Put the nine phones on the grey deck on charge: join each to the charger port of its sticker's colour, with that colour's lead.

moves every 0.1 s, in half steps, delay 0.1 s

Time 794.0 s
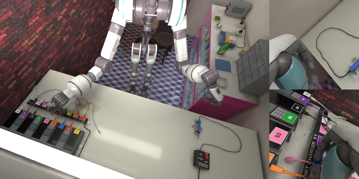C560 R355768350501599489409505541002t524542633i527574635m508554593e442726442 L649727356500600500416500554003t524459633i527425635m509445593e627745459

Rt500504500i501495500
Rt500504500i501495500
Ri501495500
R500498500t500504500i500496500
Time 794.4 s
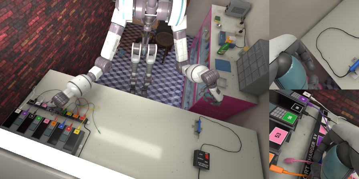C560 R355768350501599489409505541000t524547633i528568635m508554593e442726442 L649727356500600500416500554003t524459633i527425635m509445593e627745459

R500484508t500504499i500495499
R498464515t499505499i500495499
R498450521t500503498i501497498
R499446523t501510494i502491494m500500497
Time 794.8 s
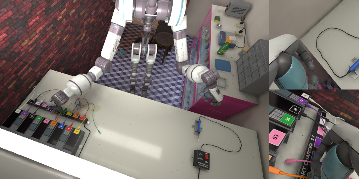C560 R355765352501599489409505540000t524549634i528566636m508554593e442727443 L649727356500600500416500554003t524459633i527425635m509445593e627745459

R501448525t502516491i503485491m500499496
R501450523t502517490i503484490
R500458521m500500496
R501466516m500500496
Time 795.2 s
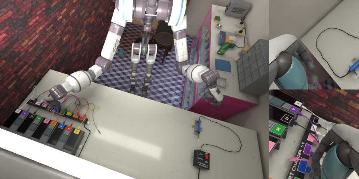C560 R355753357501599489409505540000t525550634i528565635m508554590e442729445 L649727356500600500416500554003t524459633i527425635m509445593e627745459

R501480510m500500496
Rm500500496
Rm500500496
Rm500500496
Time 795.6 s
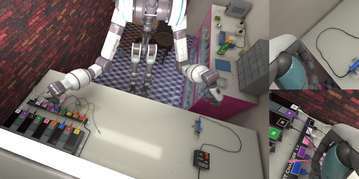C560 R355748360501599489409505540000t525550634i528565635m508554585e442729445 L649727356500600500416500554003t524459633i527425635m509445593e627745459

Rm500500496
R501500502m500501497
R505498517
R512498538m500502499
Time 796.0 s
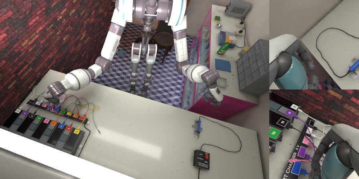C560 R355748360501599489409505540000t525550634i528565635m508555579e442730446 L649727356500600500416500554003t524459633i527425635m509445593e627745459

R518498557500492500500
R522496571501480502500e506556574
R525496580501462504500e499566601
R526498586502448506500
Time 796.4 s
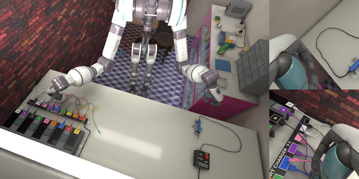C560 R358748371501599489406505534000t525550634i528565635m508556578e443738455 L649728356500600500416500554003t524459633i527425635m509445593e627745459

R532506584502438508500
R537512579500432508500
R541518573498430507500
R543522573497430505500e496536650
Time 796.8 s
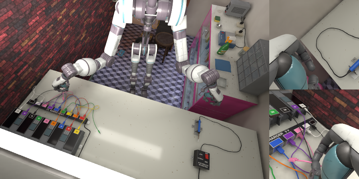C560 R365749389499599490400498491000t525550634i528565635m508556578e443751483 L649727356500600500416500554003t524459633i527425635m509445593e627745459

R545528572497434505500e496524650
R543534571495444506500e503516641
R527550554496460501500e515510610
R509568537498478499500e520508578
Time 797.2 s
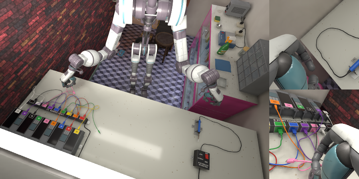C560 R374754404499599487415492447000t525551633i528565635m508556578e443757514 L649727356500600500416500554003t524459633i527425635m509445593e627745459

R489574526498490499500
R477576528
R472558525
R476546524
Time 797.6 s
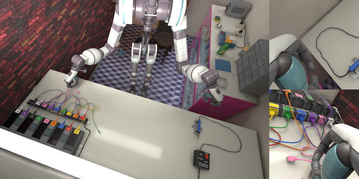C560 R373769411500599486421492439000t525551633i528565635m508556578e447758528 L649728356500600500416500554003t524459633i527425635m509445593e627745459

R483536520
R488526514
R492514507t501510493i502490493m500499503
Rt500499498i500502498m500500507
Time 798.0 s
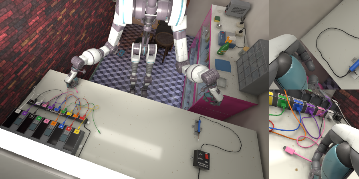C560 R369777416501599486421492439000t525551633i528565635m508556578e448758532 L649727356500600500416500554003t524459633i527425635m509445593e627745459

Rt499490500i498511500m500497510
Rt498488501i497513501m500500508
Rt499489501i497511501m500500507
Rt500495500i499504500
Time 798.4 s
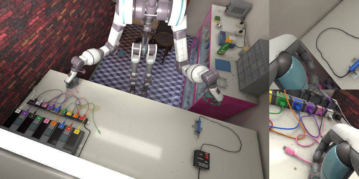C560 R368778416501599486421492439001t525543633i527574635m508554588e448758532 L649727356500600500416500554003t524459633i527425635m509445593e627745459

Rt500499500
R502498499i500499500
R503484497502500499500
R505466494
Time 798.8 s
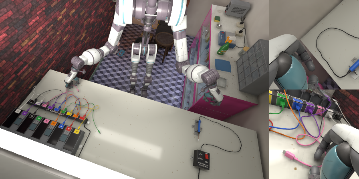C560 R369777416501599486421492439008t524538633i526579635m508555592e448758532 L649727356500600500416500554003t524459633i527425635m509445593e627745459

R514460483505500494500
R523464474510500491500
R525474472508500491500
R522484477506500494500
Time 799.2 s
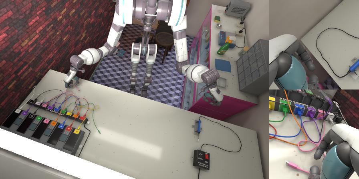C560 R372770413504599490421497439008t524538633i526578635m508555592e444758527 L649727356500600500416500554003t524459633i527425635m509445593e627745459

R512494486
hold
hold
hold
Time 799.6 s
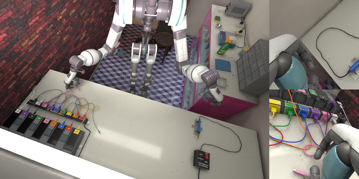C560 R375768409507600492421501439008t524538633i526578635m508555592e443757522 L649727356500600500416500554003t524459633i527425635m509445593e627745459

hold
hold
hold
hold
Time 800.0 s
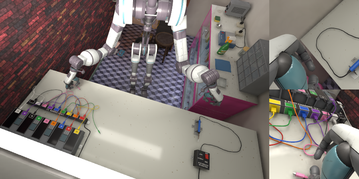C560 R375768409507599492421501439008t524538633i526578635m508555592e443757522 L649727356500600500416500554003t524459633i527425635m509445593e627745459

hold
hold
hold
hold
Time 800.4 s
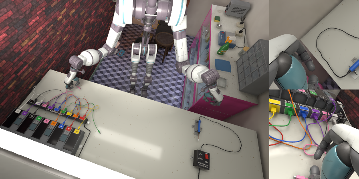C560 R375768409507599492421501439008t524538633i526578635m508555592e443757522 L649727356500600500416500554003t524459633i527425635m509445593e627745459

hold
hold
hold
hold
